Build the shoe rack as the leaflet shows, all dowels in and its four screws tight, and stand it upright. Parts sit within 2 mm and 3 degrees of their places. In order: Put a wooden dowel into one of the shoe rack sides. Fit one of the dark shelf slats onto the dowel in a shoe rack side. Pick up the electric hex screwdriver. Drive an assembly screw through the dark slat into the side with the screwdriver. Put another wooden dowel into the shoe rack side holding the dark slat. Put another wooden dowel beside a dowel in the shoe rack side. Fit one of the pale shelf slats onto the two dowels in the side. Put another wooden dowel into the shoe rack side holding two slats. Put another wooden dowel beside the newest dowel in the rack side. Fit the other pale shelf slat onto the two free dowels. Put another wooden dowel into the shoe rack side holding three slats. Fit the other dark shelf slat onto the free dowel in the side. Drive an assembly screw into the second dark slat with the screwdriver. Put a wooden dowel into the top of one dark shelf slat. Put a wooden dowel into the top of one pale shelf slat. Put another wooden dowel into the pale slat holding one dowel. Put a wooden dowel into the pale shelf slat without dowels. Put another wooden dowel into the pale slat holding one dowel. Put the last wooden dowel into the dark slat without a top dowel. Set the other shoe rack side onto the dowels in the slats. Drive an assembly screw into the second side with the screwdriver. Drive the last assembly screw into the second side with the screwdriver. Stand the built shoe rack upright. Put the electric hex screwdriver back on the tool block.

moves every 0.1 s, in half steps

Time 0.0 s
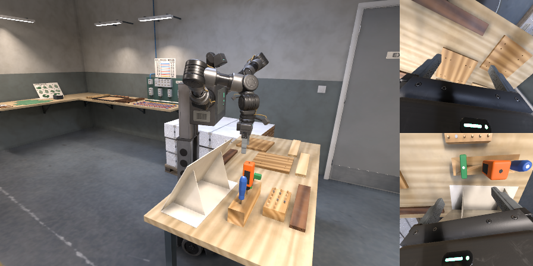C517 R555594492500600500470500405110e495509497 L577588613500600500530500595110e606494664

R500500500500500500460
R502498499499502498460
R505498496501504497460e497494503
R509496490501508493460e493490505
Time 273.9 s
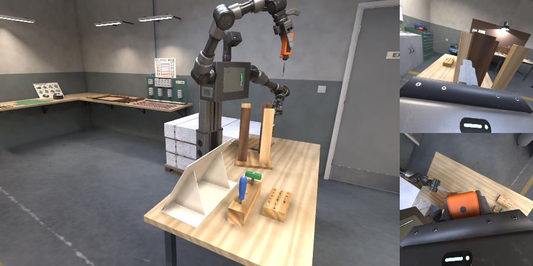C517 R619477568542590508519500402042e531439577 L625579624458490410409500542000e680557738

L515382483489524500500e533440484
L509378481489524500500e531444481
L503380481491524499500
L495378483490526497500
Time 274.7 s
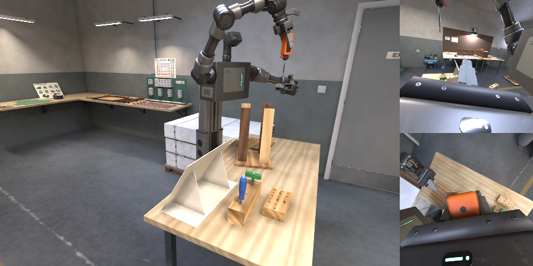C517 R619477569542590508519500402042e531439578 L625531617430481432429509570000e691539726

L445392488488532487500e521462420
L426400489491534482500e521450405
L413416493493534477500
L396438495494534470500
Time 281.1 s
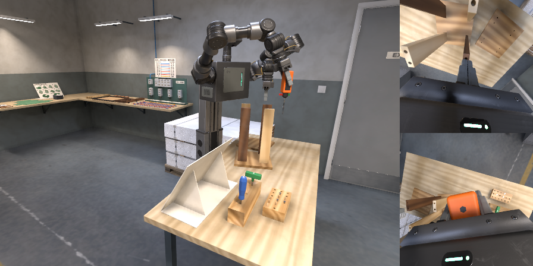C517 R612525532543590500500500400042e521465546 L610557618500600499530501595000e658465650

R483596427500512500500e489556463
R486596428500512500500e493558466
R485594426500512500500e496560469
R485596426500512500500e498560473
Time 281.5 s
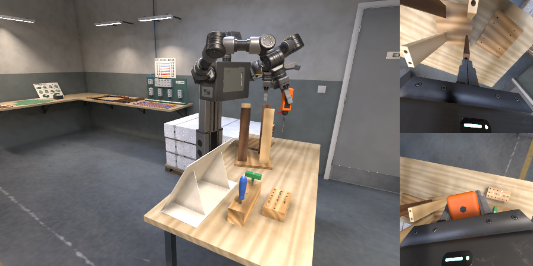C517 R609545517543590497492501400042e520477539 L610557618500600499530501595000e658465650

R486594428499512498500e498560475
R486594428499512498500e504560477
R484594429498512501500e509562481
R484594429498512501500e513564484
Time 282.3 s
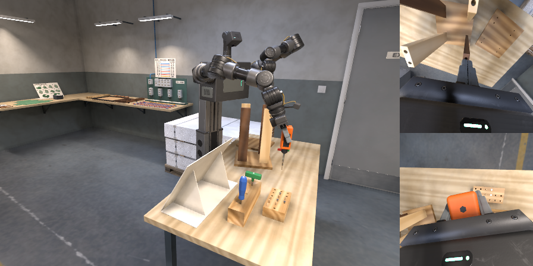C517 R604582490542590491477501403042e524503533 L610557618500600499530501595000e658465650

R488580438498510501500
R492564449500508500500
R495548461499506498500
R497532471497506499500
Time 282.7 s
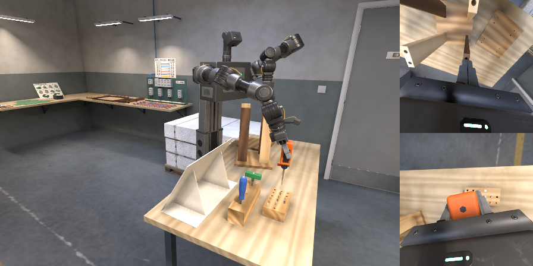C517 R601598478542590488471501404042e532516534 L610557618500600499530501595000e658465650

R495520483
R498510490500502500500
R498504496
hold
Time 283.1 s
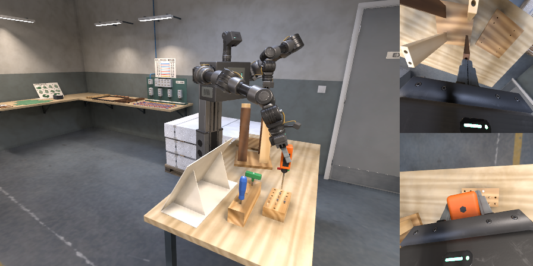C517 R601600476541590487470500405042e535519535 L610557618500600499530501595000e658465650

hold
R501496502
hold
R499502503
R497510503
R495518504
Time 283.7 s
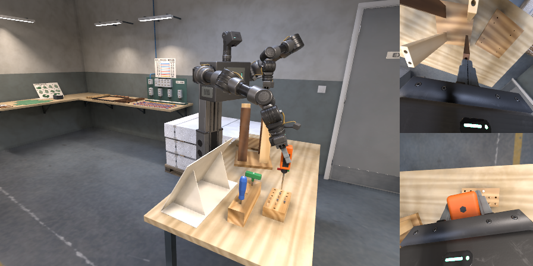C517 R601601476541590487470501405042e535520535 L610557618500600499530501595000e658465650

R493522503
R494522502497500499500
R496516502
R499512503
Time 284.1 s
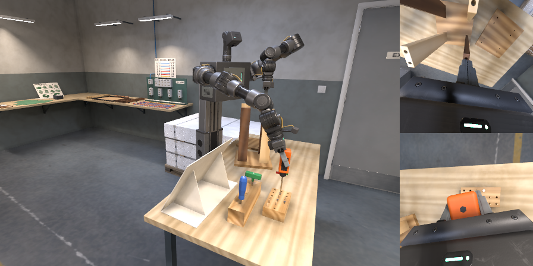C517 R600606476542590486470500405042e533523535 L610557618500600499530501595000e658465650

R499510503
R501508502
hold
R500504500
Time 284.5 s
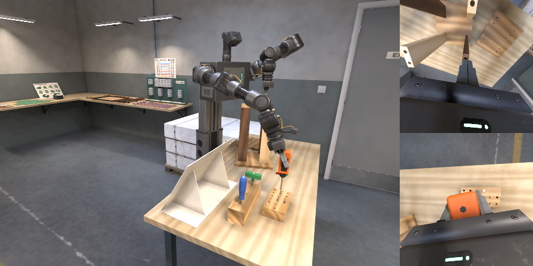C517 R600607477542590486470499405042e533524535 L609557619500600499530501595000e658465650

R500498500
R500488500
R500474500
R500460500
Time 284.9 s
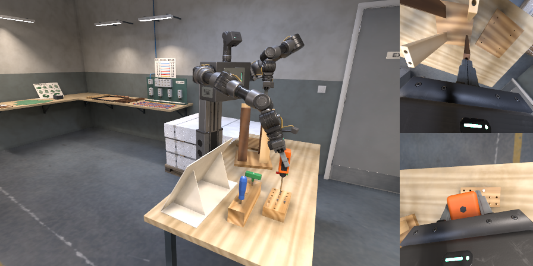C517 R600605476542590487470500405042e533522534 L610557618500600499530501595000e658465650

R499454503
R499450503
R499452503
R500456500e495464498
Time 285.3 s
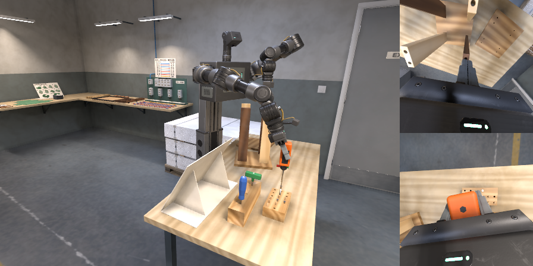C517 R600596477542590486470499405042e531516533 L610557618500600499530501595000e658465650

R500466500e500472500 Le498496501
R500474500e498480501
R499484503e497492499
R501484502500500500500e500490500 Le499500503
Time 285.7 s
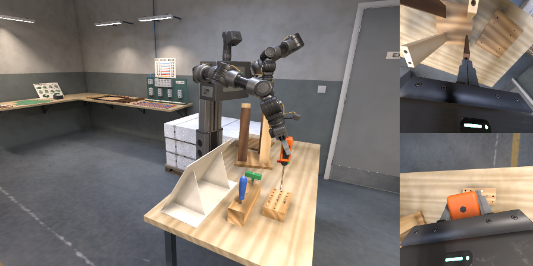C517 R600591477542590487470500405042e530512533 L610557618500600499530501595000e658464650

R499494503
hold
hold
hold
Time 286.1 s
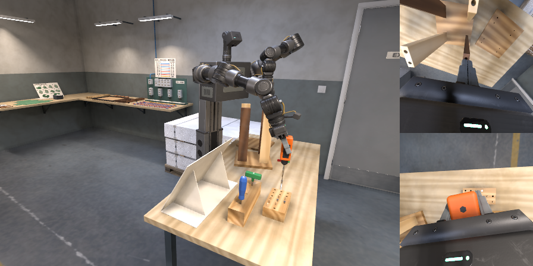C517 R600590477542590487470500405042e530511533 L610557618500600499530501595000e658465651

L501500502501500502540
L503498501502502506540
L505498502503502512540
L510496503506502519540
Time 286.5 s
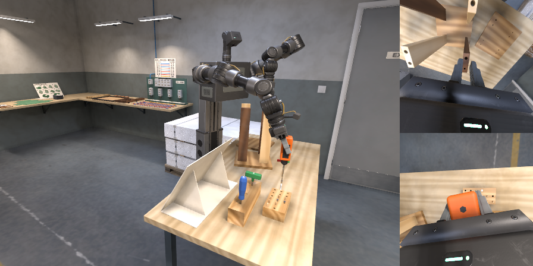C517 R600590477542590487470500405042e530511533 L610557618495600501531501595025e660466652

L516496502509502527527
L522496500510502535500
L527498498512502540500
L530498494514502544500
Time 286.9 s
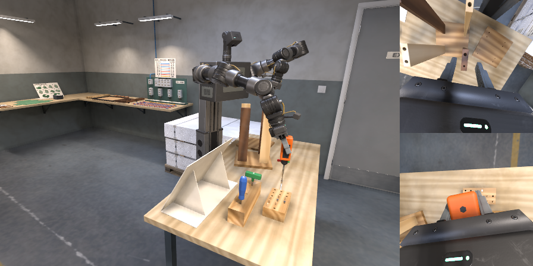C517 R600590477542590487470500405042e530511533 L615556618471595509532501595044e672474660

L535502490515502546500
L538506487515502548500
L539512484518500549500
L540518481518500549500
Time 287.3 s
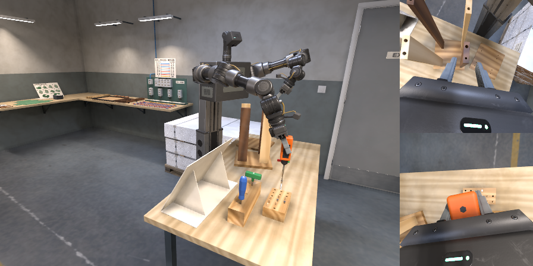C517 R600590477542590487470500405042e530511533 L622558615442579519532501595044e680486664

R500498500 L540528481518500549500
L538536482516498550500
L534548484516498550500e490556459
L533560484517496547500e482558451
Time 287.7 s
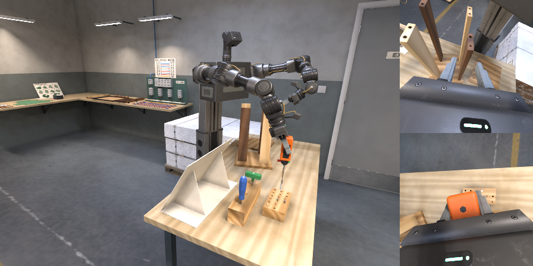C517 R600591477542590487470500405042e530512533 L630566611419552526531501595044e681498658

L528574489516496545500e482576451
L520588492516496543500e487600462
L511602500512494540500e493624477
L504612505510494535500e488640492
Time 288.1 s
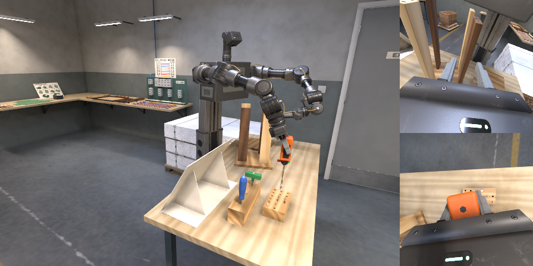C517 R600591477542590487470500405042e530511533 L634584609407523527528500596044e677516650

L493616509510492529500e487644505
L486614512507492523500e479638511
L478612515506490519500e472632516
L472608516504492516500e462624518
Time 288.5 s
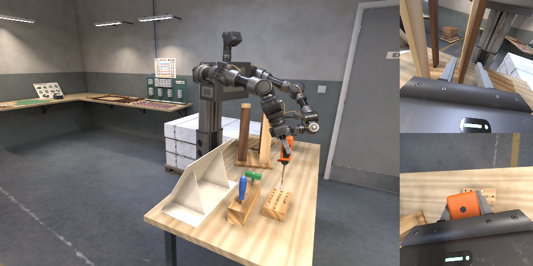C517 R600590477542590487470500405042e530511534 L632606612403507524524499597044e673544651

L472594516503492512500e461606516
L476578514501494508500e459586510
L480558510500494504500
L484544509501496502500
